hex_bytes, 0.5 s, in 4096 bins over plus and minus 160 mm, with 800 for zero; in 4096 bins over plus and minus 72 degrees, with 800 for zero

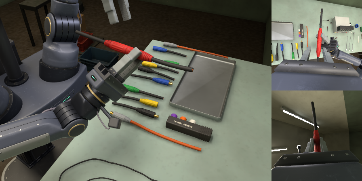R 6 317 483, 73 -53 43, 34 82 46, 20. L -36 249 549, 28 87 -41, -55 -21 -81, 42. Camera 640, 0 66 75, 100 -1 0

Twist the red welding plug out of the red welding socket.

79970A86A933829895FFD8278E97A27E48367FE9F0
